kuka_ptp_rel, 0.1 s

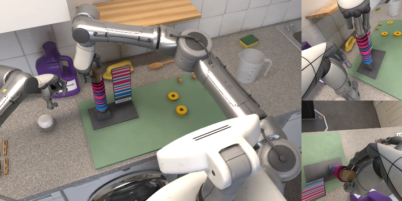R joints 105 18 -73 61 110 -88 -64, 691 83 299, 34 -32 -88, -53 71 -46, 34, tips 14 26 134, 26 76 135, 7 76 135, -11 43 68. L joints 71 72 -57 104 106 -58 7, 654 235 245, -18 -19 -97, -72 69 0, 23, tips 15 -23 122, 17 -78 124, 7 -48 80, -11 -44 71. Torso joints 797. Camera -78 221 1054, 57 -28 -77, -41 -91 3

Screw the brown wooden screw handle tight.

R: PTP_REL {A1 -0.54, A2 -0.14, A3 1.24, A4 0.09, A5 -0.20, A6 -2.73, A7 -11.72}
R: GRIP(33.5)
L: GRIP(22.8)
